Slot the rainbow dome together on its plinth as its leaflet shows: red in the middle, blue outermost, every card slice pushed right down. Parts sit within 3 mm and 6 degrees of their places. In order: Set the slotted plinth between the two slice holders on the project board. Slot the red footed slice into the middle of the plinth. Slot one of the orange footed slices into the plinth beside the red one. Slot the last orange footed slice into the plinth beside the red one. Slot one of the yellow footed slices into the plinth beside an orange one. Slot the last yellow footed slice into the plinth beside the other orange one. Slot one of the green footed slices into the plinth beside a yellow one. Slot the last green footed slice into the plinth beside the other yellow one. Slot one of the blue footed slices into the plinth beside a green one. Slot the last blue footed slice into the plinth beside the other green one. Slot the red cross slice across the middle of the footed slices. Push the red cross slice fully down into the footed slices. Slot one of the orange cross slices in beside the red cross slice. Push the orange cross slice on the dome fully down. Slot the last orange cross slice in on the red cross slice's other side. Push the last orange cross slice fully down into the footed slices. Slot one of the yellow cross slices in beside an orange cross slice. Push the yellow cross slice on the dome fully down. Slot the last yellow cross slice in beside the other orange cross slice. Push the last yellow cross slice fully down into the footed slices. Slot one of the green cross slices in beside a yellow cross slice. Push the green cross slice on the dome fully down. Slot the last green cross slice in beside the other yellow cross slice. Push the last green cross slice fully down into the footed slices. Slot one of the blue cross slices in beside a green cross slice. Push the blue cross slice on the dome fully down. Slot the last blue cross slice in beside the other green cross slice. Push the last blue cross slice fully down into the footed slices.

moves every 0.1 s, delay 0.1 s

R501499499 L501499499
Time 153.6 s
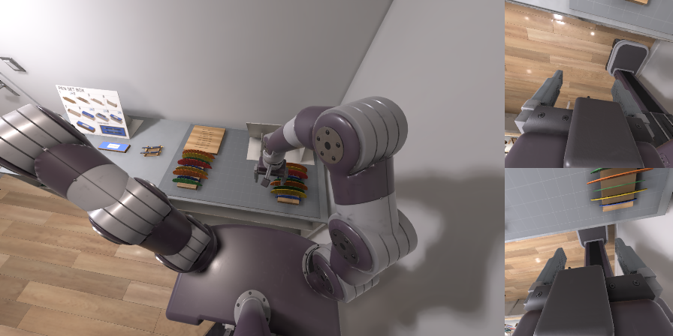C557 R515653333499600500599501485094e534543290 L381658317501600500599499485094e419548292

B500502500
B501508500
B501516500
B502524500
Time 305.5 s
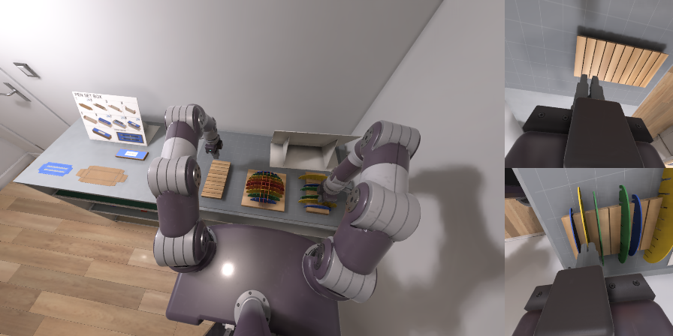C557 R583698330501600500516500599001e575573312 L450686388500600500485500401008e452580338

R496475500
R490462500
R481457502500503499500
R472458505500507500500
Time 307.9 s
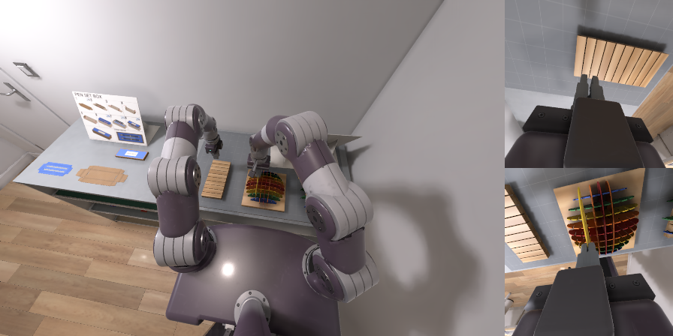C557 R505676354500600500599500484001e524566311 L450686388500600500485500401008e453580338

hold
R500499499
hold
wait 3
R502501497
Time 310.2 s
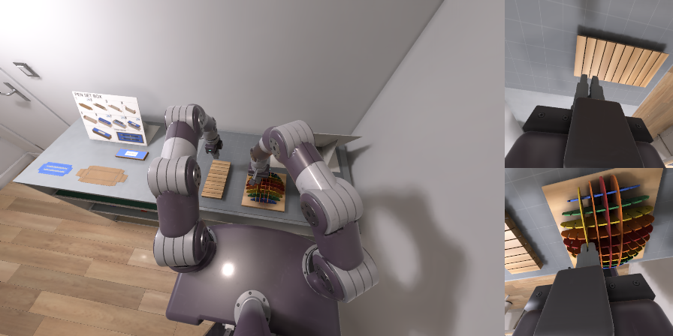C557 R505691354500600501599500484001e522576316 L450686388500600500485500401008e453580338

hold
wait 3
R502499499
hold
hold
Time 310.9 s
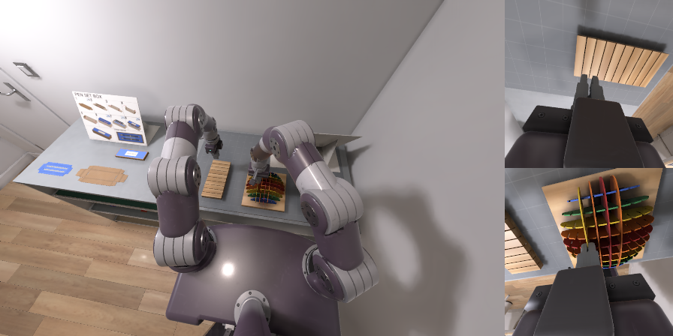C557 R506691354500600501599500484001e522576316 L450686388500600500485500401008e453580338

hold
R501499499500500500510
R501499499500500500508
hold
hold
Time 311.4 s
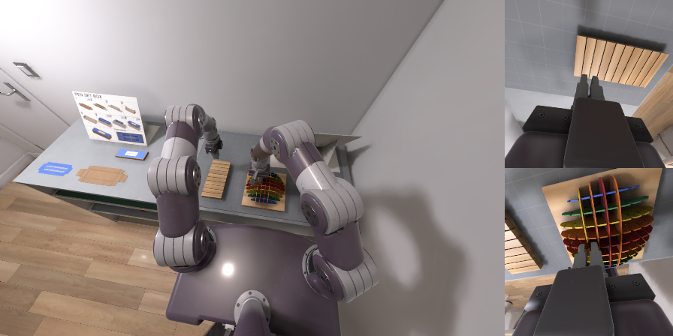C557 R506691354500600501599500484009e522576317 L450686388500600500485500401008e453580338

R500497498
R500492498
R497491499
R492496501
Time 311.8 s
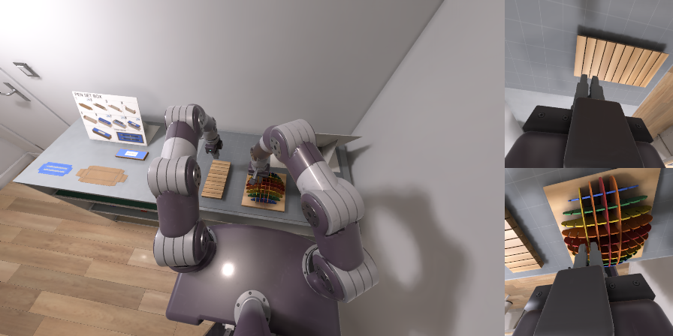C557 R505689354500600501599500484009e522575316 L450686388500600500485500401008e453580338

R491502501
R495507500
R499508499
R501507499
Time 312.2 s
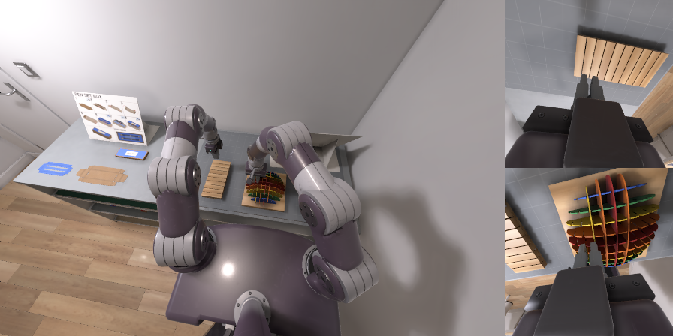C557 R502691354500600500599500484009e520577316 L450686388500600500485500401008e453580338

hold
R501501499
hold
hold
